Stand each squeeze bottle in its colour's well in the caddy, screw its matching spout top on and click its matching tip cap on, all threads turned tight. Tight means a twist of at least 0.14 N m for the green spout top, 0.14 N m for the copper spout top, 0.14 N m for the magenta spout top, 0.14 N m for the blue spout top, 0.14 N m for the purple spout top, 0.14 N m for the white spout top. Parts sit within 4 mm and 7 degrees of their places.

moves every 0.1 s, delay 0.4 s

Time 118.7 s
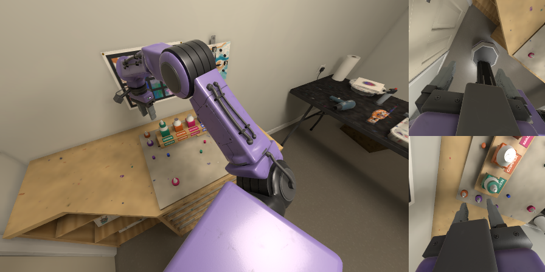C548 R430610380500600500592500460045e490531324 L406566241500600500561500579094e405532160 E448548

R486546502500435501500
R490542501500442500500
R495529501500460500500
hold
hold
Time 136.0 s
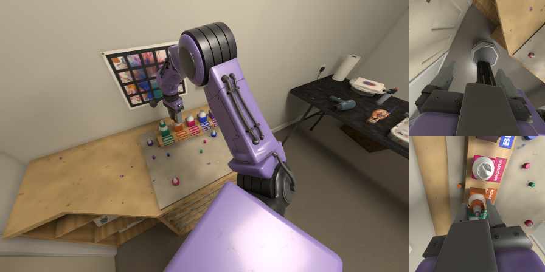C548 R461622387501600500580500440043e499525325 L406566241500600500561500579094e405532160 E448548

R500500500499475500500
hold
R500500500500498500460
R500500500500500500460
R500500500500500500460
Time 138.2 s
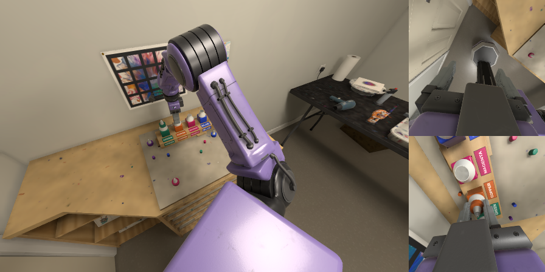C548 R461622387500600500523500403031e493526321 L406566241500600500561500579094e405532160 E448548

hold
R500500499500502500500
hold
R500500499500502500514
hold
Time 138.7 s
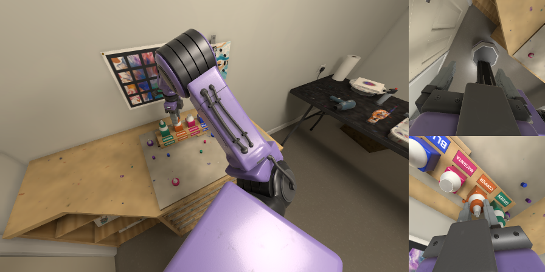C548 R461622387501600500482500402031e490527319 L406566241500600500561500579094e405532160 E448548

hold
hold
hold
hold
R500489500500494500500
R500477498500486500500
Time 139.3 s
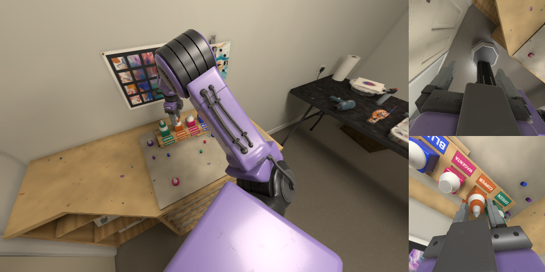C548 R461622387501600500480500402045e490527319 L406566241500600500561500579094e405532160 E448548

R501463491500470500500
R502458481500455500500e528472486
R503464467500443500500e533468480
R504476454500437500500
R504492446500435500500
R504505442500435500500
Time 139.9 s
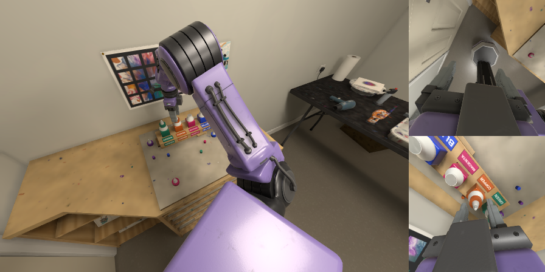C548 R461615385501600500499500400045e492524317 L406566241500600500561500579094e405532160 E448548

R504514442499435499500
R504520443499435499500
R505523444499435499500
R504525444499435500500
R504527445499435500500e524497509
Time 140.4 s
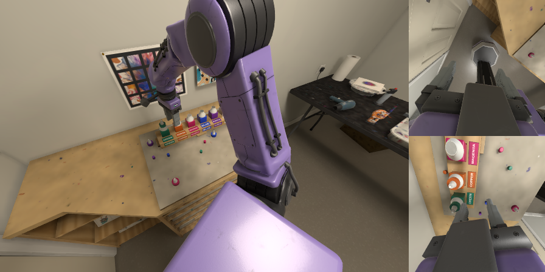C548 R463608367500600501577501436045e505512309 L406566241500600500561500579094e405532160 E448548

R504528446499435500500e520500513
R504529447500435500500e514503516
R504529448500435500500
R504530448500435500500
R503530448499436500500
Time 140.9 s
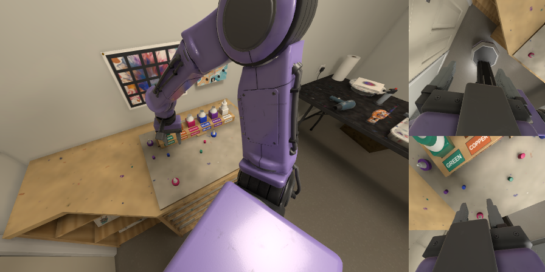C548 R464618344500600501597500523045e516508307 L406566241500600500561500579094e405532160 E448548

R503527452499441499500
R503522459499450500500
R502514473500467500500
hold
R501502495
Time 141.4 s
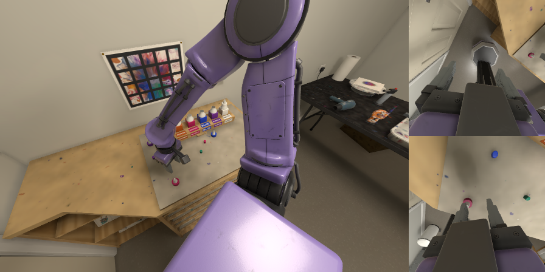C548 R466631322500600501540499592045e518510313 L406566241500600500561500579094e404532160 E448548

R501500499499499500500
hold
hold
hold
R499512501
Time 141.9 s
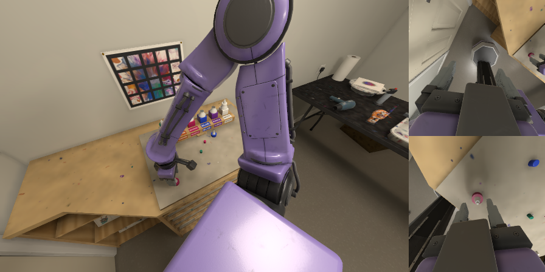C548 R466635313500600501503499600045e514511314 L406566241500600500561500579094e405532160 E448548

R499524501
R500531501
R500530501
R500521501
R500512500
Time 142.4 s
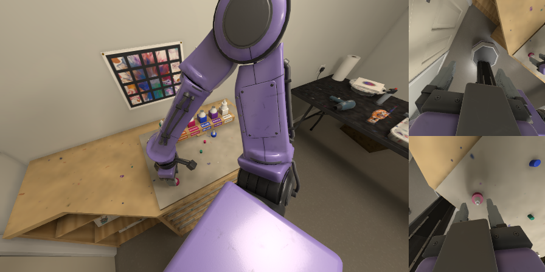C548 R466637313500600500503500600045e514512315 L406566241500600500561500579094e404532160 E448548

hold
hold
hold
R500500500500500500460
R500500500500500500460
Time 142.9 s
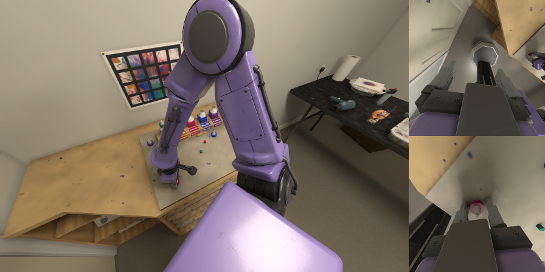C548 R466646314500600500503500600045e504516315 L406566241500600500561500579094e405532160 E448548

R500500500500500500460
R500500500500500500490
R500500500500500500490
R500500500500500500490
hold
